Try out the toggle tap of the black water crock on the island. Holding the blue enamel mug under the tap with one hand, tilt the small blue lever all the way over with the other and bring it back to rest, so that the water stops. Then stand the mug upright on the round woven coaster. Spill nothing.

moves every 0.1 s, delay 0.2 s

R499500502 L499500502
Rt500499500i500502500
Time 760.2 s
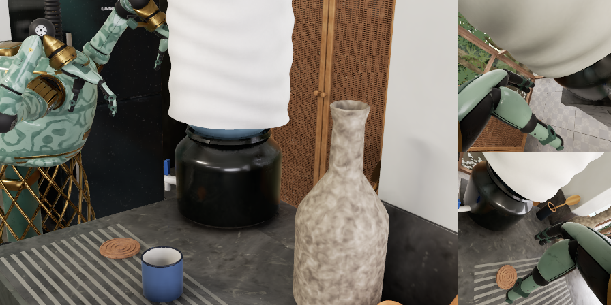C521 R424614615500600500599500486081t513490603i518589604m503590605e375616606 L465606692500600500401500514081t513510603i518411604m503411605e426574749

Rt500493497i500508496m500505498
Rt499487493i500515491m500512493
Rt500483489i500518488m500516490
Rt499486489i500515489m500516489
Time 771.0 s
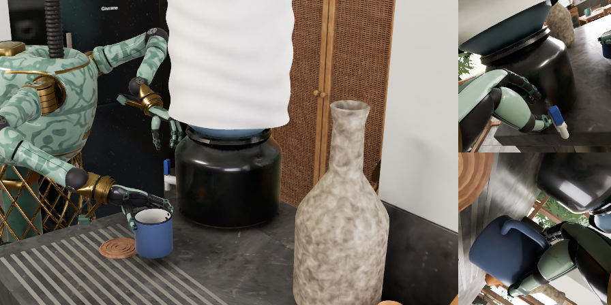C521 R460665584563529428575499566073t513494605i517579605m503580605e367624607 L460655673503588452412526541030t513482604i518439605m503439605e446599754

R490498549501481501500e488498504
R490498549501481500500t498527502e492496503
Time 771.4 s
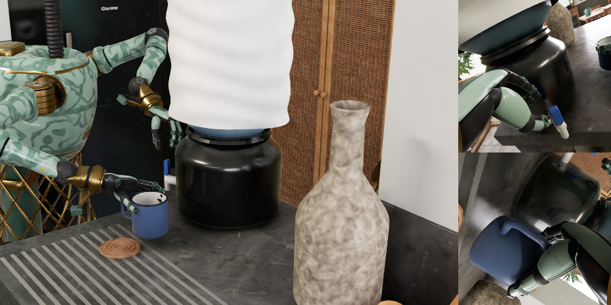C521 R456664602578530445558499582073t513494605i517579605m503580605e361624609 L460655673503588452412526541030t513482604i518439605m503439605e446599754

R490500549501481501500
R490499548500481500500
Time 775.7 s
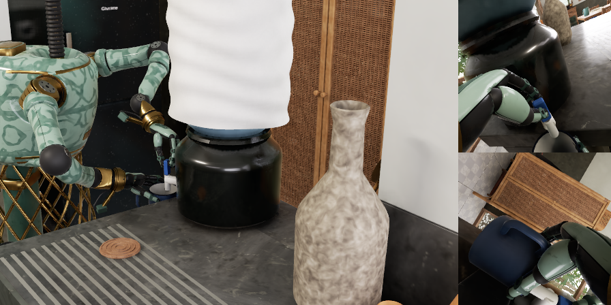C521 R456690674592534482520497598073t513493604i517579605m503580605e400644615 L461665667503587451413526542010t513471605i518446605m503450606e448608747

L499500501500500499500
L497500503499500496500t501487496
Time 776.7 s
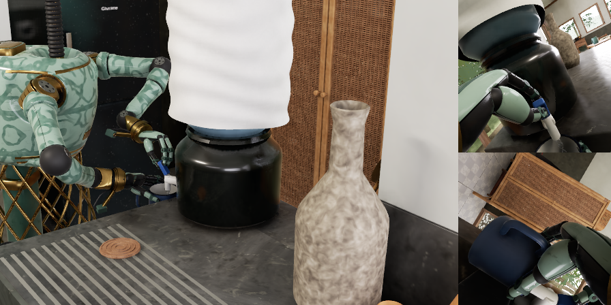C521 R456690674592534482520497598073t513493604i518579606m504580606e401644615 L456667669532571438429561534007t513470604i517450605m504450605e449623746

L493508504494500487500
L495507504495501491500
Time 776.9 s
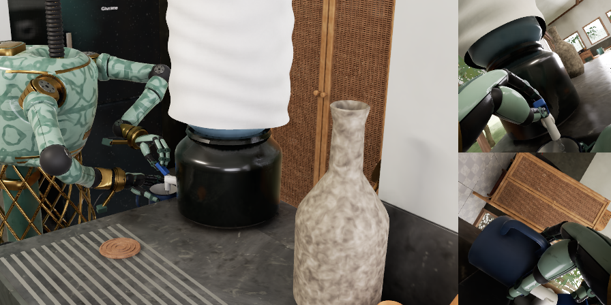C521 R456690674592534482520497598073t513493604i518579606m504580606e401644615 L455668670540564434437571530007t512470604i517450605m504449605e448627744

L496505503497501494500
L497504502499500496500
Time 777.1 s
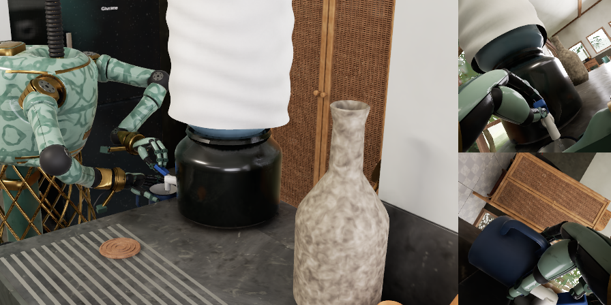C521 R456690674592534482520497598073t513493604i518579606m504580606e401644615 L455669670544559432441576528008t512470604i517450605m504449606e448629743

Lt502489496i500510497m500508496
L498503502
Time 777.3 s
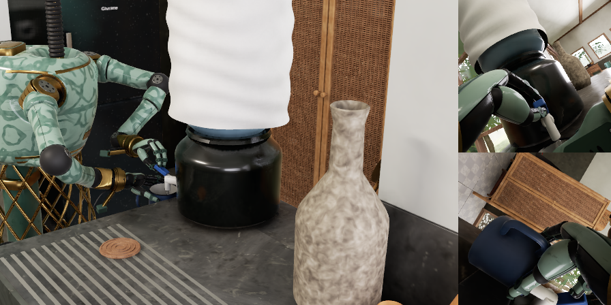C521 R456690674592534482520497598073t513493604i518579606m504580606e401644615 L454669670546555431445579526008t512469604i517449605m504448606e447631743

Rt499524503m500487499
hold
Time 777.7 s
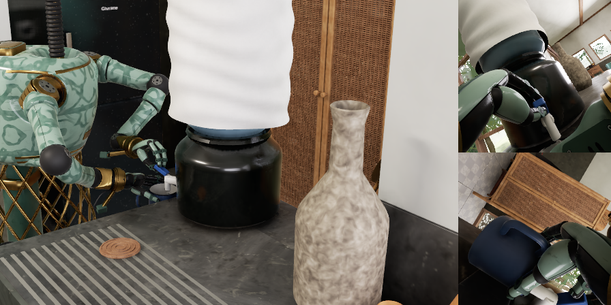C521 R456690674592534482520497598073t513493604i518579606m504580606e401644615 L454670670547554430446580526008t512468604i518448606m504448605e447632742

hold
hold
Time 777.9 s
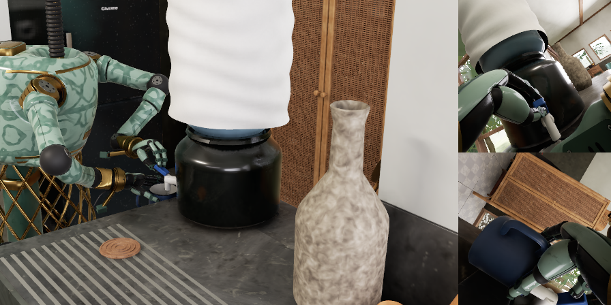C521 R456690674592534482520497598073t513493604i518579606m504580606e401644615 L454670670547554430446580526008t512468604i518448606m504448605e447632742

hold
L500500501503500505500t502491497m500509497
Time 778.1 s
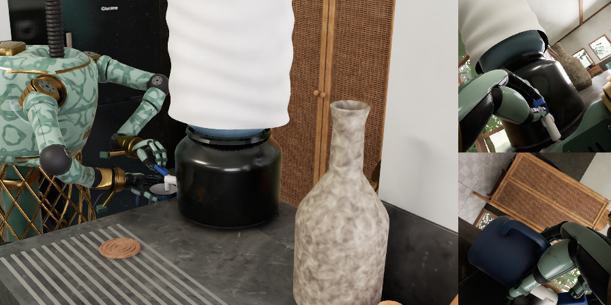C521 R456690674592534482520497598073t513493604i518579606m504580606e401644615 L454670670547554430446580526008t512468604i518448606m504448605e447632742

L501497500506500511500
L503495499508500514500
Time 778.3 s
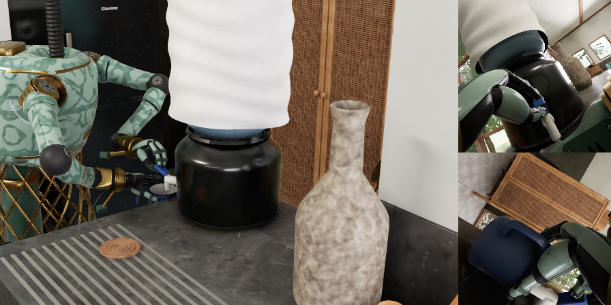C521 R456690674592534482520497598073t513493604i518579606m504580606e401644615 L454670670546555431445579526008t512468604i518449606m504448605e447632742

L505493499509500516500t503487496i500508498m500507498
L507493498509500517500
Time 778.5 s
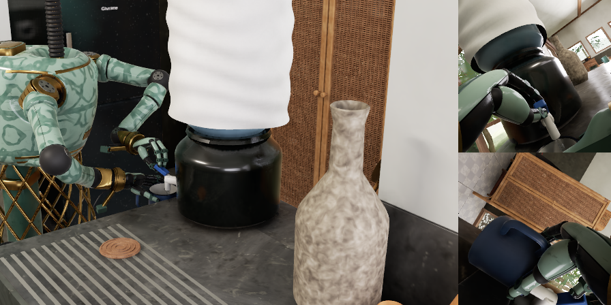C521 R456690674592534482520497598073t513493604i518579606m504580606e401644615 L455669670541563434438572530008t512471604i518451605m504450605e448629743

L508493497508500517500
L509495497508500517500
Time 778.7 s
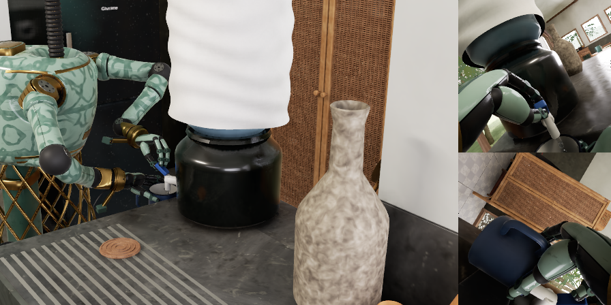C521 R456690674592534482520497598073t513493604i518579606m504580606e401644615 L456668670532572438429562534008t513471605i518452605m504450605e449624745

L509496496509500516500
L509497496508500515500e498482502
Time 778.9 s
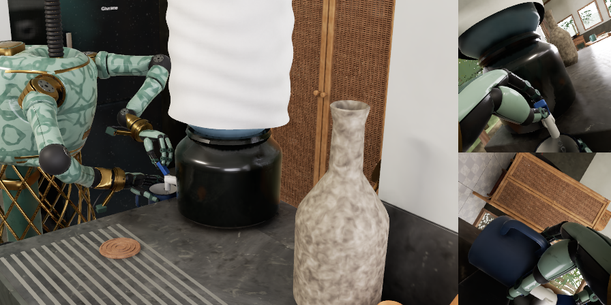C521 R456690674592534482520497598073t513493604i518579606m504580606e401644615 L457666669522579442422550538007t513471605i518451605m504451605e449618747

L509499496507499514500e497486498
L508500496506499512500e497487497
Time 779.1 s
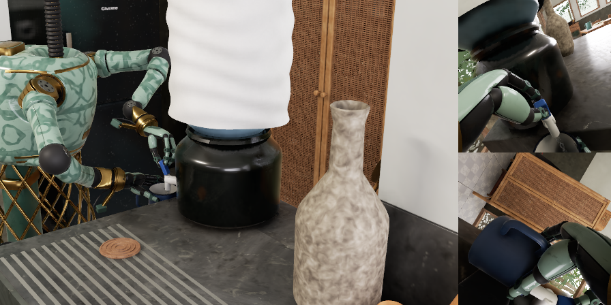C521 R456690674592534482520497598073t513493604i518579606m504580606e401644615 L459665668512584448416537541007t514471605i518451606m504451605e449613747

L506500497505500509500t500490497i499506498m500503499
L503501499503500505500t500497499i500502499m500501499
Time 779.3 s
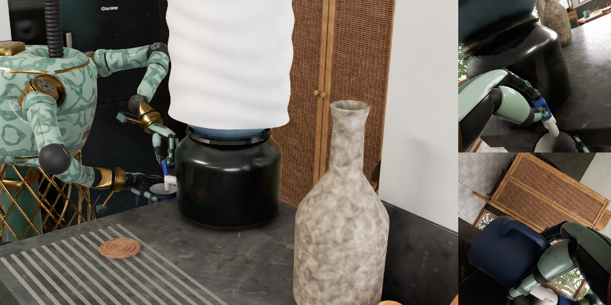C521 R456690674592534482520497598073t513493604i518579606m504580606e401644615 L460665668503588452413526542007t514471605i518451606m504451605e448609747

Lt500501500i500499500m500499500
Lt500502500i500498500m500497500
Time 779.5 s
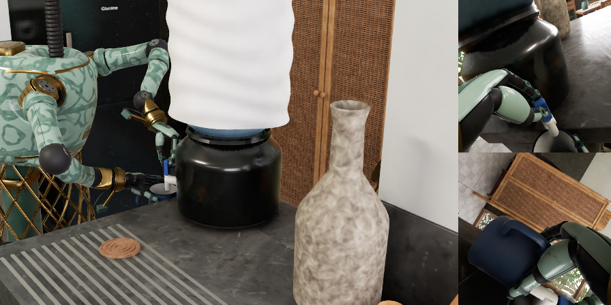C521 R456690674592534482520497598073t513493604i518579606m504580606e400644615 L461665667497589454411519543007t514471605i518451606m504451605e447607747

Lt500503500i500497500m500496500
Lt500503500i500495500m500495500
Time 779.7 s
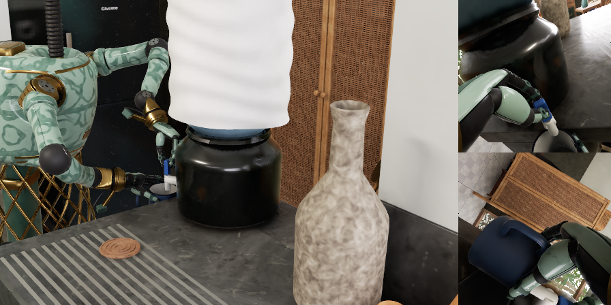C521 R456690674592534482520497598073t513493604i518579606m504580606e400644614 L462665667496589455411518542011t514473605i518450606m504450605e447606746

Lt499505500i500494500m500495500
Lt499504499i500496500
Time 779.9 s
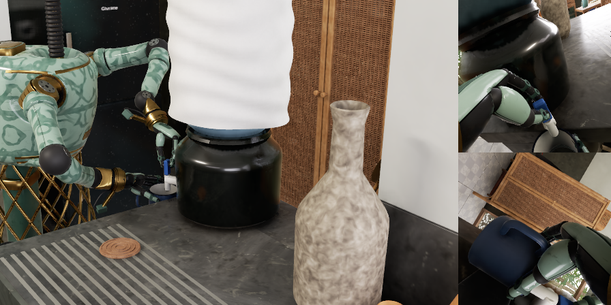C521 R456690674592534482520497598073t513493604i518579605m504580606e400644614 L462665667497589455411518542014t514475605i518448606m504448605e447606746

Lt499502500
Lt499500500
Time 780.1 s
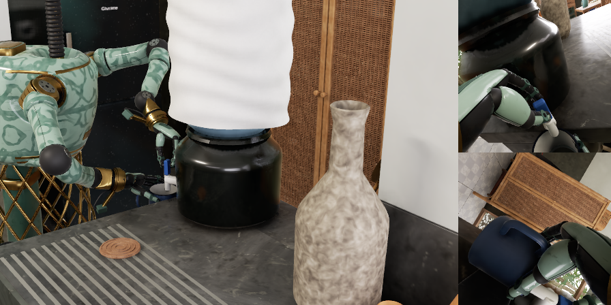C521 R456690674592534482520497598073t513493604i518579606m504580606e400644615 L462666667497589455411518542020t514477605i518445606m504445605e447606746

L499498502t500503500i499497500m500496500
L498493505i499496500m500495500
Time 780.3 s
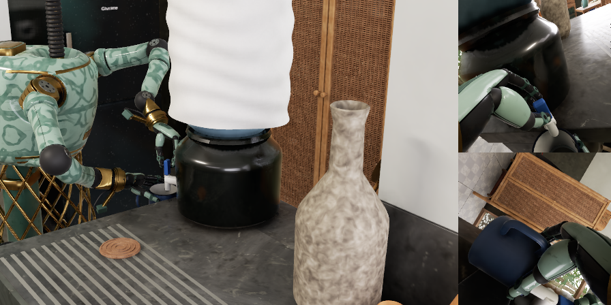C521 R456690674592534482520497598073t513493604i518579606m504580606e400644615 L462666667497589455411518542022t513479605i518444606m504444605e447606746

L498488508t500503500m500496500
L497485510
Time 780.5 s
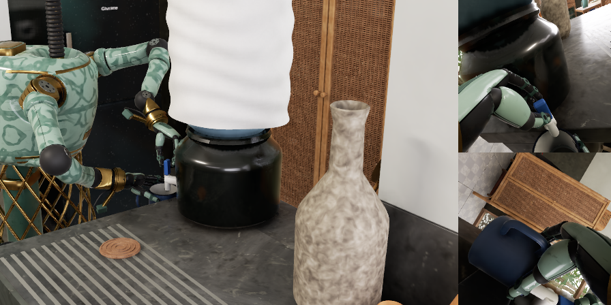C521 R456690674592534482520497598073t513493604i518579606m504580606e400644615 L462664667497589455411518542026t513480605i518441606m504441605e447605747

L496484511499500499500
L496485512498500496500
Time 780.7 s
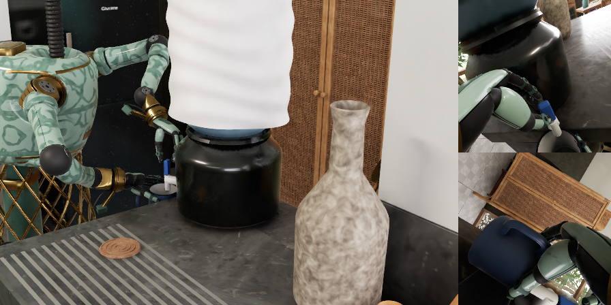C521 R456690674592534482520497598073t513493604i518579606m504580606e400644615 L461662669497589455411518542029t513481605i517440606m504440605e447604748

L497487510497500493500
L498493506
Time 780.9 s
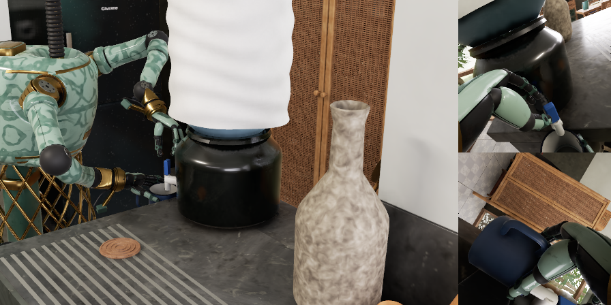C521 R456690674592534482520497598073t513493604i518579606m504580606e400644615 L461657672499589454412521542029t513482605i517440606m504439605e446600752

hold
L499500501
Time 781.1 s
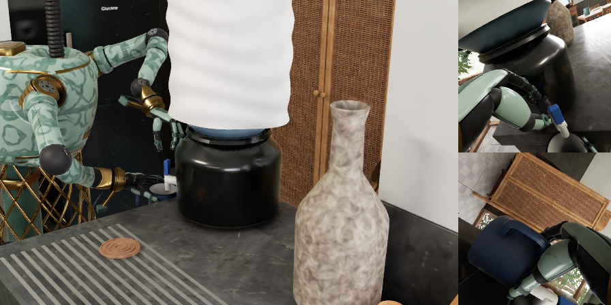C521 R456690674592534482520497598073t513493604i518579606m504580606e400644615 L460656673503588452413526542029t513482605i517440606m504439605e446600753

hold
R498499502 L499499502
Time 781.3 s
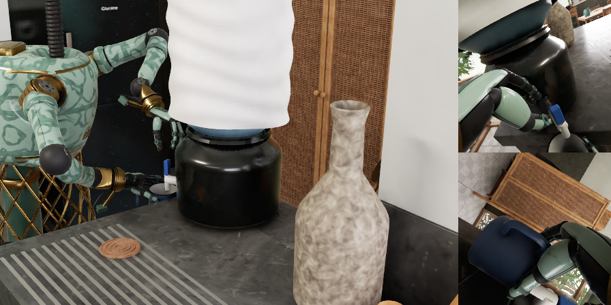C521 R456690674592534482520497598073t513493604i518579606m504580606e400644615 L460656673503588452413526542029t513482605i517440606m504439605e446600753

R494499505500499500500 L498494508
R489500508500498500500t500524503i500480500m499487499 L498488515499501500500
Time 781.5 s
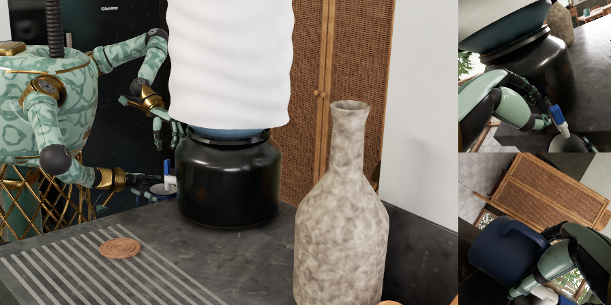C521 R456690674592534482520497598073t513493604i518579606m504580606e400644615 L460656673503588452413525542029t513482605i517440606m504439605e446600753

R484499507500495500500 L498483520
R480498505499493499500 L499481522
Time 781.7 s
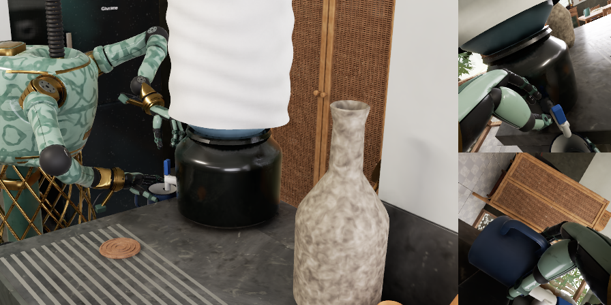C521 R454690675592534483519497598073t513493604i518579606m504580606e400644615 L460654675503588452413526542029t513482605i517440606m504439605e445599755

R479496501499491499500 L499481522
R478493496500489500500 L499482520
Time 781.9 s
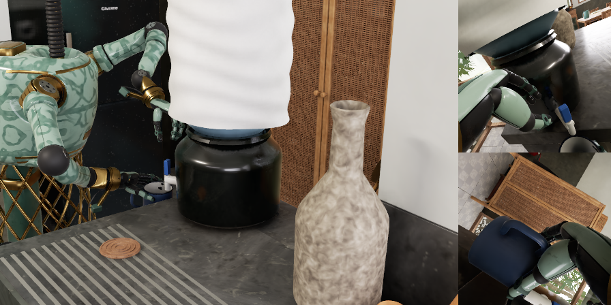C521 R451690676593534487515497599073t513493604i518579606m503580606e399644614 L460650679502587451413526542029t513482605i517440606m504439605e444596760

R479486491500487500500 L498485517500501500500e491492519
R481480488500486499500 L498489513e493495515
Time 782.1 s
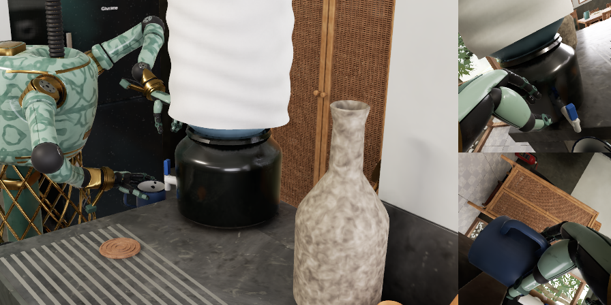C521 R445688675594533496505497600073t513493604i518579606m503579606e394640611 L460645685502587451413526542029t513482605i517440606m504439605e440591767

R485477486500488499500 L499494508e496497507
R489476485500491500500 Le499500501
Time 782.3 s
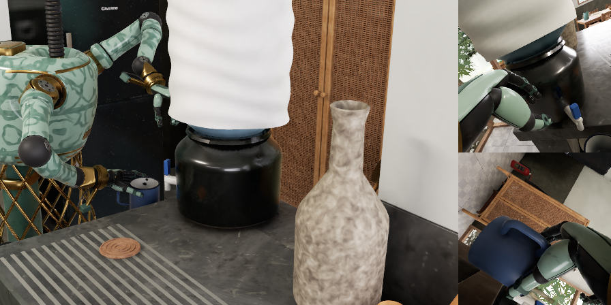C521 R441684673594533506495497600073t513493604i518579606m503579606e387633607 L460642688502587451414526543029t513482605i517440606m504439605e438590771

R491475484500492500500
R492474478499495499500
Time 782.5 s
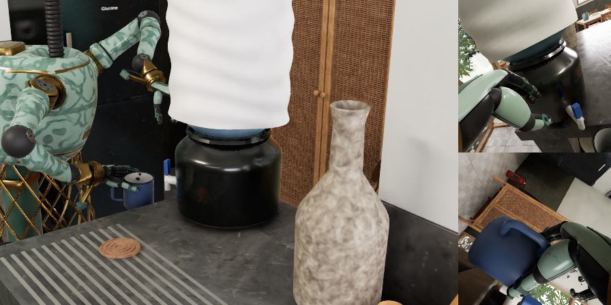C521 R439680670594533512489496599073t513493604i518579606m503579606e383630606 L459641688502587451414526543029t513482605i517440606m504439605e438589771

R492474470499498499500e466473507 Le501500500
R491478464500501499500e475470508
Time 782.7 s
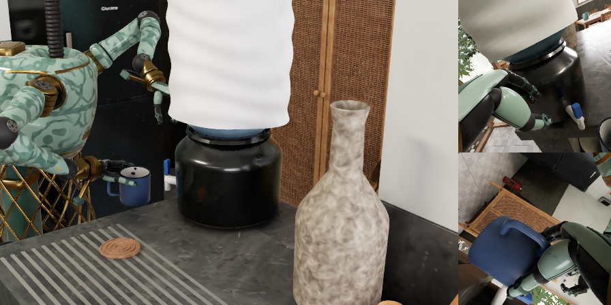C521 R437674666593533517483497599073t513493604i518579606m503579606e374625606 L460642688502587451414526543029t513482605i517440606m504439605e438589772

R492483460500505500500e484472509
R497488456500508499500e490478507
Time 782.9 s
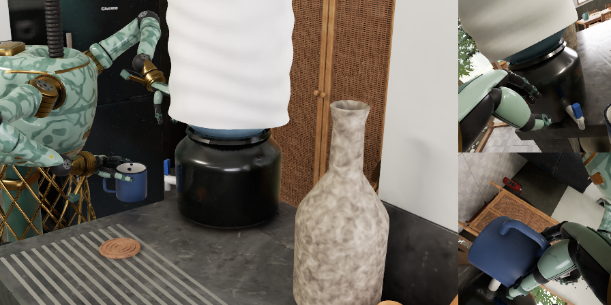C521 R435668656593533516484498599073t513493604i518579606m503579606e363616608 L460641688502587451414526543029t513482605i517440606m504439605e438589772

R500493454500510499500e495487505
R502495454500511498500
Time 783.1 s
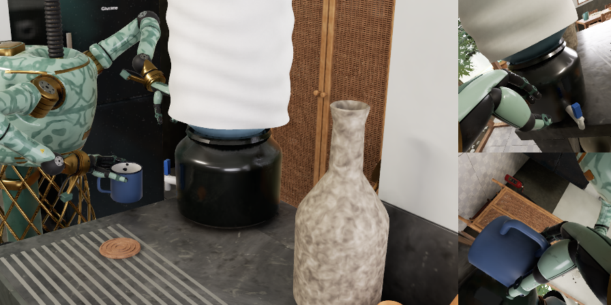C521 R434666649594533512488498599073t513493604i518579606m503579606e361612609 L459642688502587451414526543029t513482605i517440606m504439605e438590772

R503497454500511498500
R503497454500511499500
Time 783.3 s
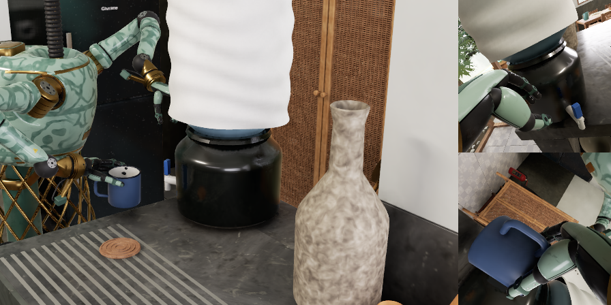C521 R435665638594533505495498600073t513493604i518579606m503579606e360609610 L460642688502587451413526543029t513482605i517440606m504439605e438590772

R503497454500511499500
R502497456500511498500
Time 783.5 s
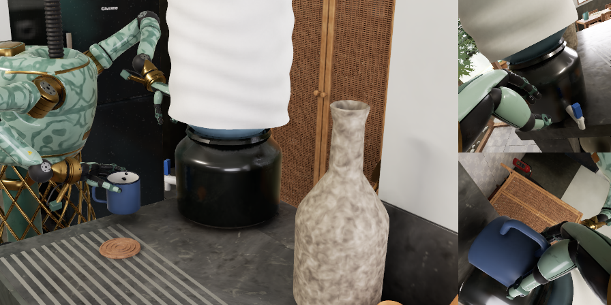C521 R436664627595532498503498600073t513493604i518579606m503579606e359608611 L460642688502587451414526543029t513482605i517440606m504439605e438590772

R502497459500511498500
R502497463500510499500
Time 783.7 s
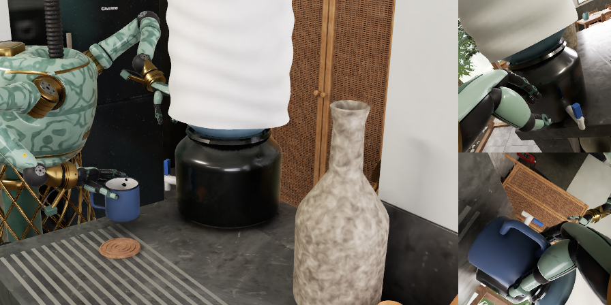C521 R437664617594532491510498599073t513493604i518579606m503579606e359608611 L460642688502587451414526543029t513482605i517440606m504439605e438590772

R502498468500508499500
R502498473500507499500t498524502m501487499
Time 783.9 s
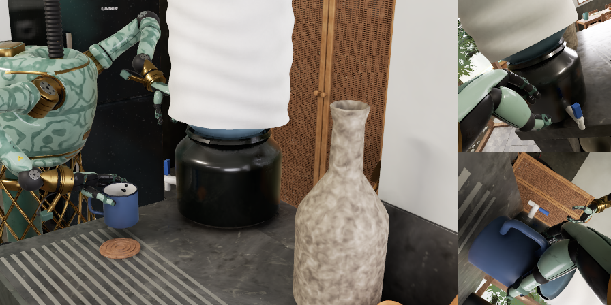C521 R438663607594531483518498598073t513493604i518579606m503579606e359609610 L460642688502587451414526543029t513482605i517440606m504439605e438590772

R501498477500506499500
R501498481499506499500
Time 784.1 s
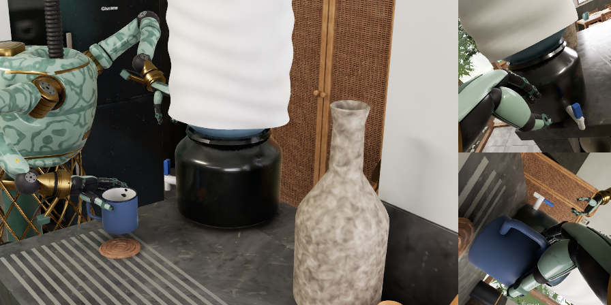C521 R438663600593531479523498597073t513493604i518579606m503579606e360610610 L460642688502587451414526543029t513482605i517440606m504439605e438590772

R500498485
R500499492500503500500t499526503
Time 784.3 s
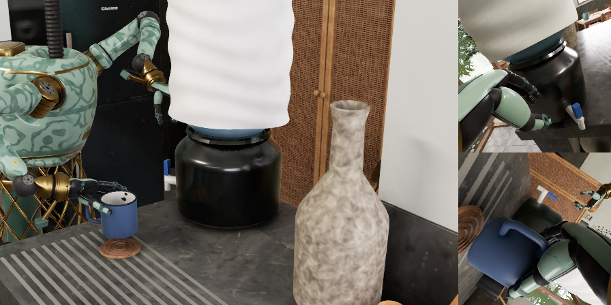C521 R439663595592530475527498596073t513493604i518578606m504579606e362611609 L460642688502587451414526543029t513482605i517440606m504439605e438590772

R499499498500502500500
hold
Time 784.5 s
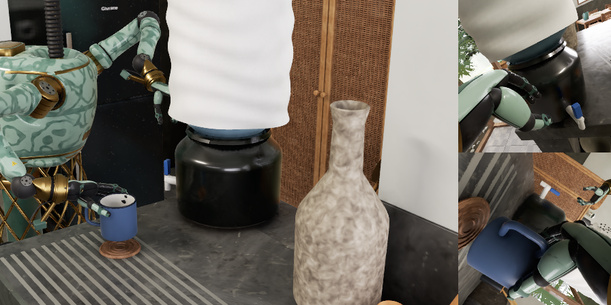C521 R439663592591530473529498596073t512492604i518577606m504578606e362612609 L460642688502587451414526543029t513482605i517440606m504439605e438590772

Rt500525503m500489499
hold
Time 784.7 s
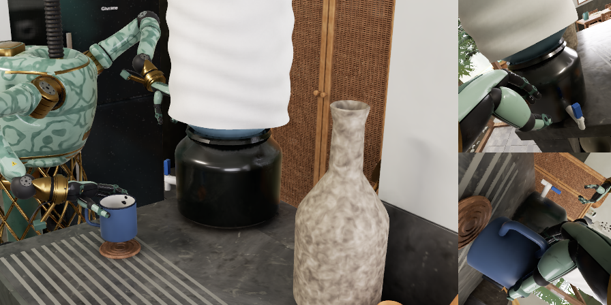C521 R439663591591530471531498595073t512492604i518577606m504579606e362612609 L460642688502587451414526543029t513482605i517440606m504439605e437590772

R500503502
R500509502
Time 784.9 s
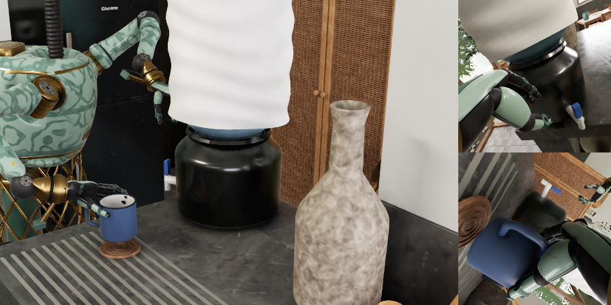C521 R439663591591530471531498595073t512492604i518577606m504579606e362612609 L460642688502587451414526543029t513482605i517440606m504439605e437590772

R499514502501500500500
R499515502
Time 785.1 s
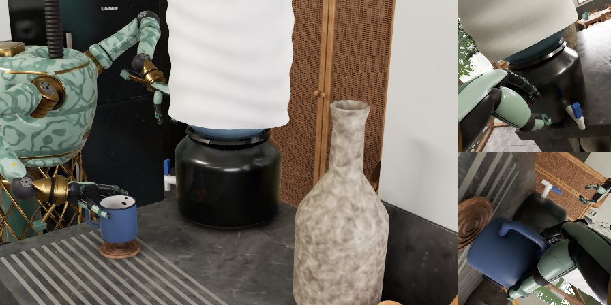C521 R439664591591530471531498595073t512492604i518577606m504579606e362613609 L460642688502587451414526543029t513482605i517440606m504439605e438590772

R499513502
R499510502501500501500t501525503i498482499
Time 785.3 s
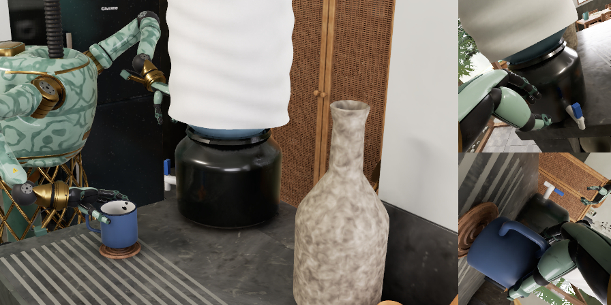C521 R439668591591530472531497595073t512492604i518577606m504579606e364614608 L460642688502587451414526543029t513482605i517440606m504439605e438590772

R499505502
hold
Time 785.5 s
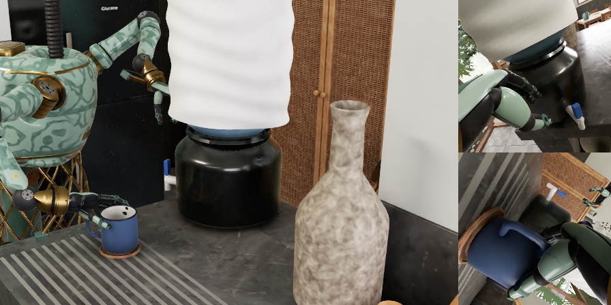C521 R440670591591530472531497595073t512492604i518577606m504579606e365616607 L460642688502587451414526543029t513482605i517440606m504439605e438590772

hold
R499500501
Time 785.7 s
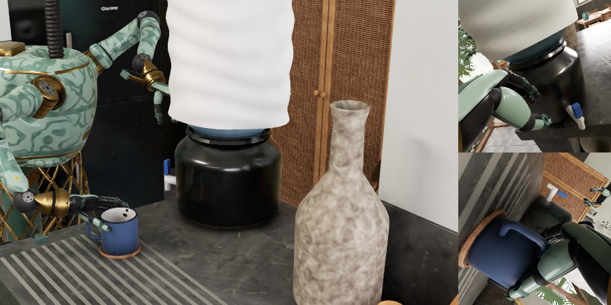C521 R439671592591531472531496595073t512492604i518577606m504579606e366617607 L460642688502587451414526543029t513482605i517440606m504439605e438590772

hold
Rt502524503m500489499
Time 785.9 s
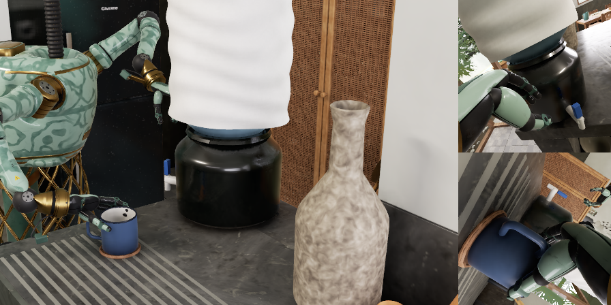C521 R439671592591531472531496595073t512492604i517578606m504579606e366617607 L460641688502587451414526543029t513482605i517440606m504439605e438590772

Rt501511503i500492501m500495500
Rt500499500i500501500m500501500
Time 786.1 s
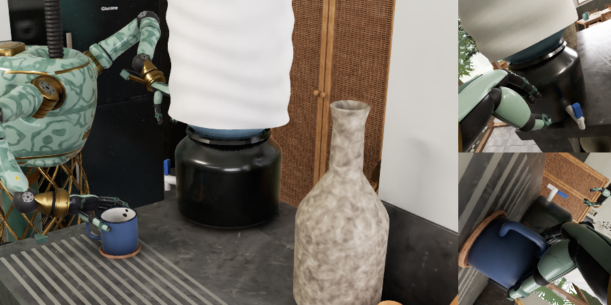C521 R439671592591531472531496595073t512492604i517578606m504579606e366617607 L460642688502587451414526543029t513482605i517440606m504439605e438590772

Rt500499499i500502500m500502500
Rt500497499i500502500m500502500
